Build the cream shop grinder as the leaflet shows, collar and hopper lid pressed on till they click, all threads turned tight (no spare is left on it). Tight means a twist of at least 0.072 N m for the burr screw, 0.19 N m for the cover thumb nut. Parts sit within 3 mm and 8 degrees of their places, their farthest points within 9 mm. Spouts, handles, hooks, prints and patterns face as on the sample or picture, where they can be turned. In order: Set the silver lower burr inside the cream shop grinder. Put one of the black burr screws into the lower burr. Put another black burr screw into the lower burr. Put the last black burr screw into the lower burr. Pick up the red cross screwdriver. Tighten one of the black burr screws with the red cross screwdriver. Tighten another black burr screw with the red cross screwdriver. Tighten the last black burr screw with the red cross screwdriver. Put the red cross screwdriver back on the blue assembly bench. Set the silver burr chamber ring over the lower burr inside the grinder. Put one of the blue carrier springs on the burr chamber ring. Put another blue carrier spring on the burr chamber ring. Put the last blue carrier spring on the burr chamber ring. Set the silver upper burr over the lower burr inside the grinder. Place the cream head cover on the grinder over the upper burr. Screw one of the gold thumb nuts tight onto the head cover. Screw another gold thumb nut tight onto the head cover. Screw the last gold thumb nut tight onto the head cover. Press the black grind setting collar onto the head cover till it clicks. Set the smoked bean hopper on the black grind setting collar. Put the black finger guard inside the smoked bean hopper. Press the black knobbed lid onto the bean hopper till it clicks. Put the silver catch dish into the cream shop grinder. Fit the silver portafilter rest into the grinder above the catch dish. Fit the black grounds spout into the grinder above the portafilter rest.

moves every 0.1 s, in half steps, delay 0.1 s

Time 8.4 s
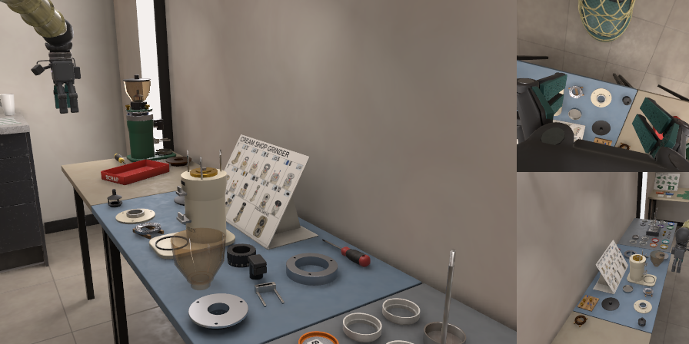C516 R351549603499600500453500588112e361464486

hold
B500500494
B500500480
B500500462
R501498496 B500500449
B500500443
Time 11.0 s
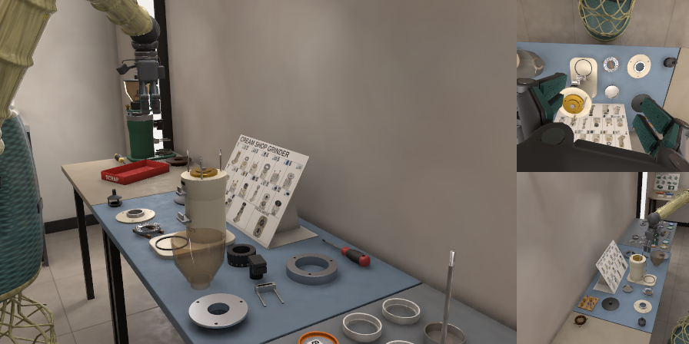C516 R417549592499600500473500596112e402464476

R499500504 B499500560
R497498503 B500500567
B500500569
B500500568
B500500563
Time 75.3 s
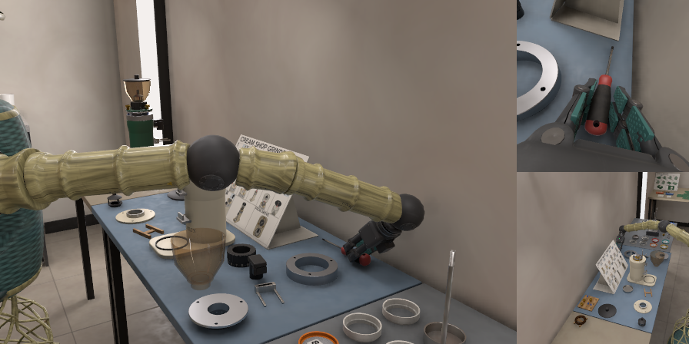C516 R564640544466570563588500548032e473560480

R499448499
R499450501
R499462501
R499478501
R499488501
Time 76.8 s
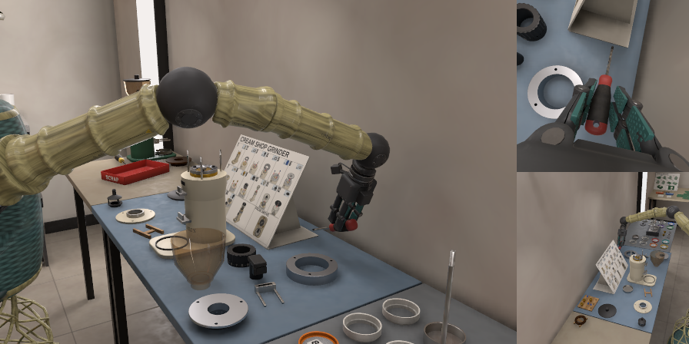C516 R552615543482593532588501547032e463525471

R425432499439502469500e430366553
R425432497436502469500e422366586
R427442494438502470500e429396587
R430456496441502470500e434416594
R435480495442502472500e435432619
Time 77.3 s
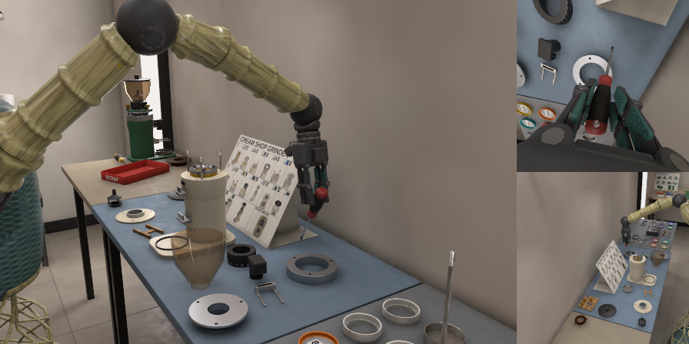C516 R534600542509598482589500546032e444492484

R436494502443502473500e436448642
R448504504455502478500e449470627
R463506502468502485500e465488595
R481506497483500492500
hold
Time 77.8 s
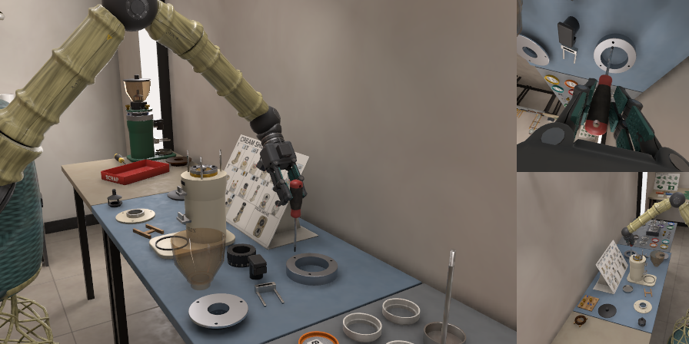C516 R518599541530576442589500545032e429479514

hold
hold
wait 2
R500500503
hold
hold
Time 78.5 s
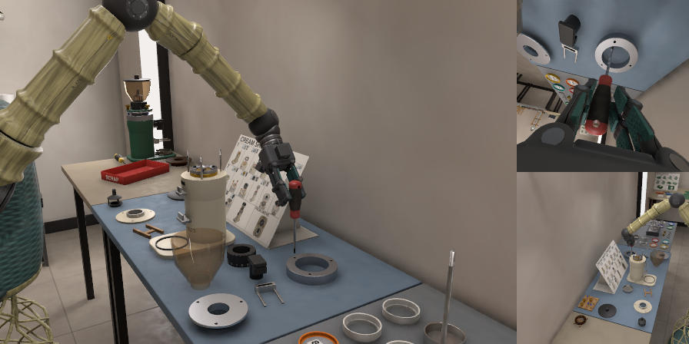C516 R518599541530575441589500545032e428480516

hold
R497500500500500497500
R494504500501500496500
R490506502501500493500
R486506501502500491500
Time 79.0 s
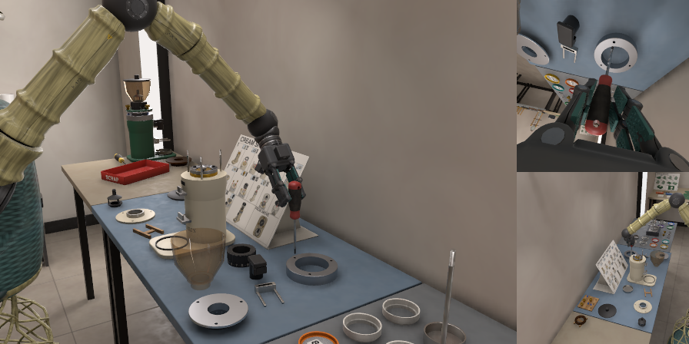C516 R518599541531575441589499545032e428479517

R486508501502500491500
R487510499504500493500
R493512499503500494500
R497512500
R501514501
